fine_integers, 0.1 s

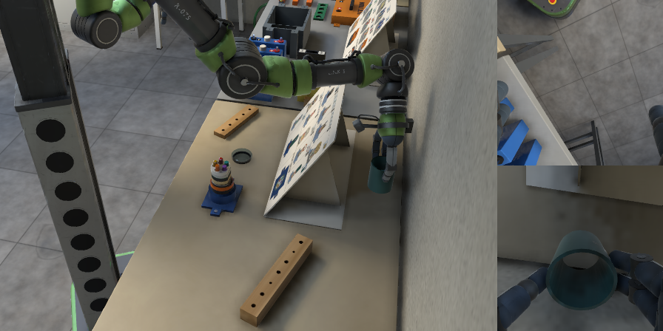R 616 -347 986, 0 0 -100, 28 96 0, 51, tips 0 -34 145, 12 34 147, -12 34 147. L 272 420 1042, 0 0 -100, -51 86 0, 126, tips 0 75 145, 12 -74 147, -12 -74 147. Base. Camera 34 -1206 1802, 22 74 -64, 96 -28 0
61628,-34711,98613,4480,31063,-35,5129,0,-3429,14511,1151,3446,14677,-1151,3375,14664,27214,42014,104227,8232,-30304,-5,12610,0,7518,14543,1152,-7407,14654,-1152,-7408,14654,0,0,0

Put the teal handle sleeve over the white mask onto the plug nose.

60810,-35069,104634,2977,31164,-52,3627,0,-2055,14231,1152,2281,14477,-1151,2215,14473,27251,42011,104222,8230,-30304,-12,12610,0,7519,14542,1151,-7410,14652,-1152,-7410,14652,20,-1,-2
